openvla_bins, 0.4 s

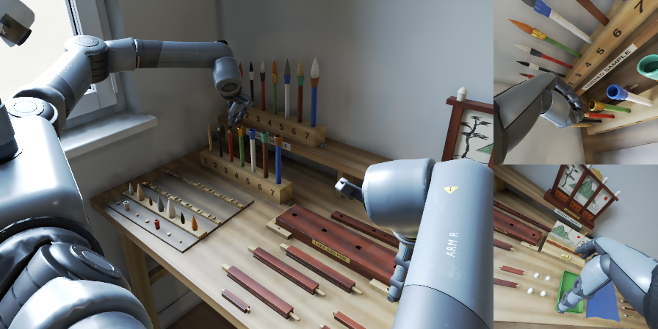R 260 164 597, 5 87 49, 87 -28 41, 96, tips 17 -13 122, 29 106 123, 6 107 125, -18 107 121. L -39 -139 1273, -28 70 66, -51 48 -72, 7, tips 17 -34 123, 24 -55 124, 6 -59 125, -14 -43 56. Base. Camera 711, -5 -87 -49

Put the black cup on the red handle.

128 128 128 128 128 128 255 128 128 128 128 128 128 128 128 128 128 128 128 125 134 133 127 130 126 0 128 128 128 128 128 128 128 128 128 128 128 128 128 128 128
